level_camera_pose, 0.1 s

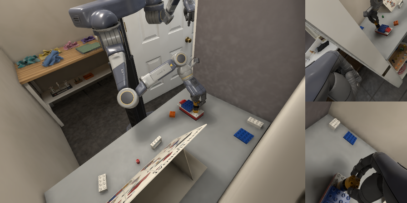R 166 542 559, 0 100 0, 63 0 -78, 23, tips 15 26 124, 23 64 125, 6 64 125, -10 43 56, -22 42 51. L 203 302 1046, 0 100 0, -33 0 95, 0, tips 21 -44 80, 17 -48 125, 6 -43 75, -10 -41 66, -23 -38 59. Base. Camera 651, -9 67 73, 99 13 0
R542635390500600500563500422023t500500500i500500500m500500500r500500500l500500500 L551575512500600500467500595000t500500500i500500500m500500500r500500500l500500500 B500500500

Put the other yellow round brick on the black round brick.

R541637389500600501561500421008t504538484i497481492m499482491 Lt501499500
